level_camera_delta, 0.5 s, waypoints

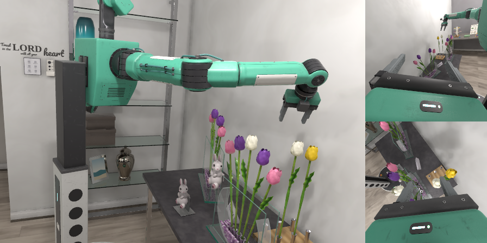R 428 194 1015, 3 84 53, 100 1 -8, 72. L -301 67 1886, 82 7 -57, -55 41 -73, 110. Base. Camera 1528, 2 23 97, 100 -8 0

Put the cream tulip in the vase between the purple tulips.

R528564461501507499500 L501500500500500500500 B500500500
